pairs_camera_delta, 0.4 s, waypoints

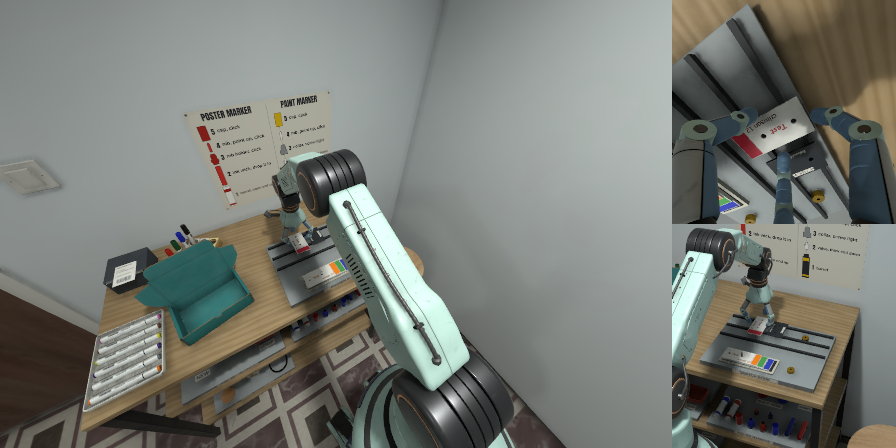R -158 48 891, 0 70 71, 51 -61 60, 68, tips 0 -42 147, 36 21 147, -36 21 147. Base. Camera 713, 0 -71 -70

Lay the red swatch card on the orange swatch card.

position x=+1 y=+9 z=+10 rotation rx=+0.0 ry=+0.1 rz=+0.1 grip=+1 thumb thumb_x=+0 thumb_y=+0 thumb_z=+0 index index_x=+1 index_y=+0 index_z=+0 middle middle_x=-1 middle_y=+0 middle_z=+0
